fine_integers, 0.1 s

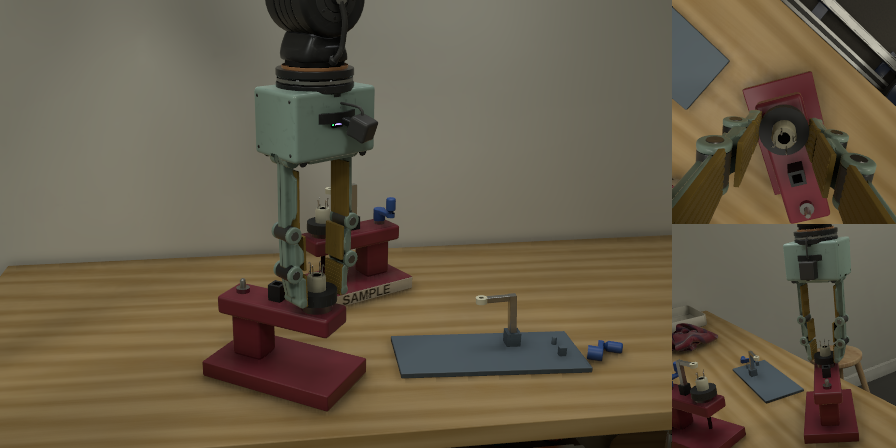R 608 299 149, 0 0 -100, -85 -53 0, 50. Camera 522 -557 510, 12 94 -32, 99 -13 0
60777,29945,14947,-27469,15193,59,4995

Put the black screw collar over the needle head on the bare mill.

60765,29962,14947,-24238,19938,51,4040
